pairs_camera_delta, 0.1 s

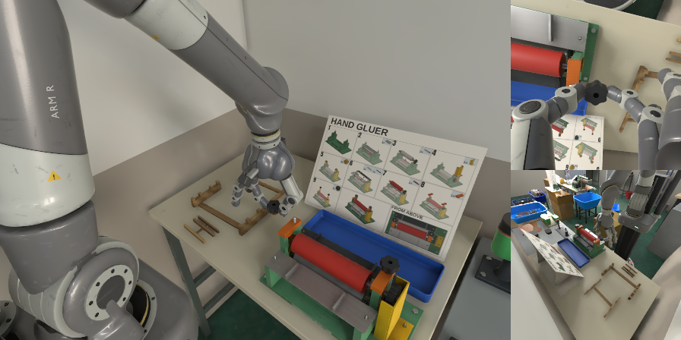R 44 83 720, 12 81 58, -81 -25 52, 28, tips 0 -26 175, 30 94 176, 0 25 178, -30 96 176. Base. Camera 1518, -10 -83 -55

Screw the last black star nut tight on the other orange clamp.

position x=+25 y=-7 z=-11 rotation rx=-3.1 ry=-12.1 rz=-7.9 grip=-15 thumb thumb_x=+0 thumb_y=+25 thumb_z=-10 index index_x=+0 index_y=+1 index_z=+0 middle middle_x=+0 middle_y=-39 middle_z=-19 ring ring_x=+0 ring_y=+0 ring_z=-1 | base forward=+0 left=+0 turn_left=+0.0
